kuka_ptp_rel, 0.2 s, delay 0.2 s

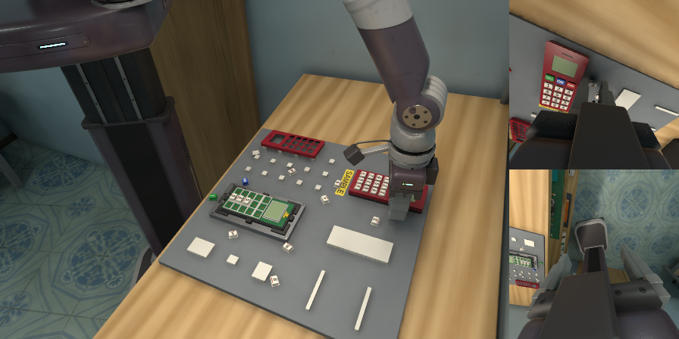R joints -21 16 29 116 0 19 21, 341 -77 287, 0 0 -100, 0 -100 0, 94. L joints 65 90 -4 65 0 29 10, 266 623 42, 0 -1 -100, 97 -26 0, 22. Torso joints 939. Base. Camera 716 427 572, -74 -9 -67, -1 99 -12

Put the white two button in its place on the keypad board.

L: PTP_REL {A1 0.11, A2 0.47, A3 -0.06, A4 -0.57, A5 0.00, A6 0.15, A7 -0.11}
